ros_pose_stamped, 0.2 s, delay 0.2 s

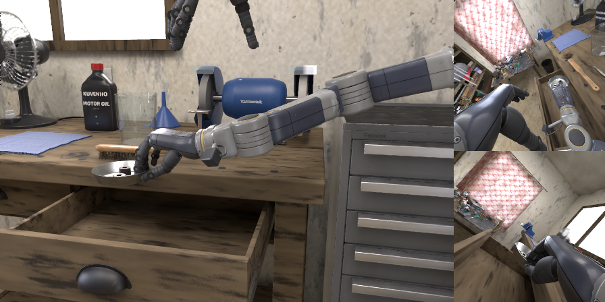R 760 -51 901, 63 -7 -78, 78 1 63, 0, tips 15 43 123, 20 55 125, 3 53 125, -12 57 121, -27 52 110. L 591 18 1154, 2 -9 -100, -97 -23 0, 96, tips 15 12 123, 21 -106 124, 4 -106 125, -13 -107 122, -28 -104 102. Camera 431 618 1134, 22 -94 -25, -97 -23 0
right_pose: {position: {x: 0.7596, y: -0.0508, z: 0.9010}, orientation: {x: 0.673, y: 0.659, z: 0.211, w: 0.260}}
right_gripper: {position: 0.0000}
right_thumb: {thumb_x: 0.0151, thumb_y: 0.0428, thumb_z: 0.1233}
right_index: {index_x: 0.0196, index_y: 0.0553, index_z: 0.1255}
right_middle: {middle_x: 0.0026, middle_y: 0.0526, middle_z: 0.1246}
right_ring: {ring_x: -0.0121, ring_y: 0.0569, ring_z: 0.1209}
right_little: {little_x: -0.0271, little_y: 0.0516, little_z: 0.1095}
left_pose: {position: {x: 0.5906, y: 0.0176, z: 1.1535}, orientation: {x: 0.783, y: -0.620, z: 0.038, w: 0.029}}
left_gripper: {position: 0.0960}
left_thumb: {thumb_x: 0.0151, thumb_y: 0.0120, thumb_z: 0.1231}
left_index: {index_x: 0.0211, index_y: -0.1057, index_z: 0.1242}
left_middle: {middle_x: 0.0040, middle_y: -0.1062, middle_z: 0.1253}
left_ring: {ring_x: -0.0125, ring_y: -0.1069, ring_z: 0.1215}
left_little: {little_x: -0.0281, little_y: -0.1044, little_z: 0.1022}

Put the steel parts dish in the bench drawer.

right_pose: {position: {x: 0.7682, y: -0.0420, z: 0.8191}, orientation: {x: 0.674, y: 0.664, z: 0.206, w: 0.250}}
right_thumb: {thumb_x: 0.0161, thumb_y: 0.0738, thumb_z: 0.1053}
right_index: {index_x: 0.0196, index_y: 0.0293, index_z: 0.1115}
right_middle: {middle_x: 0.0046, middle_y: 0.0406, middle_z: 0.1176}
right_ring: {ring_x: -0.0121, ring_y: 0.0559, ring_z: 0.1209}
right_little: {little_x: -0.0279, little_y: 0.0524, little_z: 0.1094}
left_pose: {position: {x: 0.5905, y: 0.0176, z: 1.1537}, orientation: {x: 0.783, y: -0.620, z: 0.038, w: 0.029}}
